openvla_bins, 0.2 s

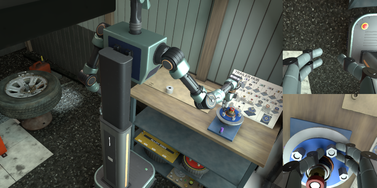R 586 96 1636, -6 78 62, 35 -56 75, 22, tips 0 -20 145, 12 20 147, -12 19 147. L -313 176 1964, -16 74 66, 72 54 -43, 30, tips 0 24 145, 12 -23 147, -12 -23 147. Base. Camera 2028, 6 -78 -62

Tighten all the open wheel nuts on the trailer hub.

129 121 122 128 128 128 46 128 128 128 128 128 128 128 128 128 128 128 128 128 128 128 60 128 128 128 128 128 128 128 128 128 128 128 128
